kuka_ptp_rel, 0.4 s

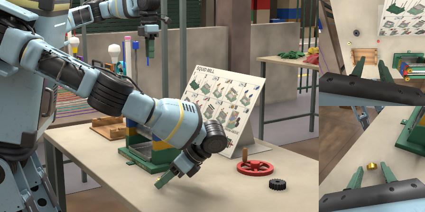R joints 76 23 -93 40 -69 101 -145, 435 -245 22, -67 24 -70, 34 94 0, 50. L joints 121 69 -98 113 100 -96 -121, 400 361 319, 0 0 -100, 26 -96 0, 38. Torso joints 501. Base. Camera 421 -1522 544, 1 97 -23, 100 -1 -2

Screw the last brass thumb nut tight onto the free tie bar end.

R: PTP_REL {A1 -0.45, A2 -0.63, A3 -0.01, A4 -1.41, A5 -0.08, A6 -0.18, A7 -0.67}
L: PTP_REL {A1 -0.02, A2 -0.01, A3 -0.01, A4 -0.05, A5 -0.01, A6 0.01, A7 -0.03}
